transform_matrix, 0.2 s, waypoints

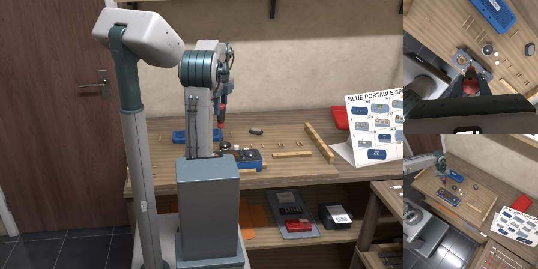R 421 -114 267, -2 0 -100, 71 -70 -1, 31. Base. Camera -734 58 820, 87 -7 -49, -10 -99 -2
matrix: 0.703 0.711 -0.022 0.421 0.711 -0.703 -0.004 -0.114 -0.018 -0.013 -1.000 0.267; gripper: 0.031
base: 0.000 0.000 0.000

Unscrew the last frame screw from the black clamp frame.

matrix: 0.446 0.895 -0.013 0.420 0.895 -0.446 -0.014 -0.114 -0.019 -0.006 -1.000 0.257; gripper: 0.000
base: 0.000 0.000 0.001
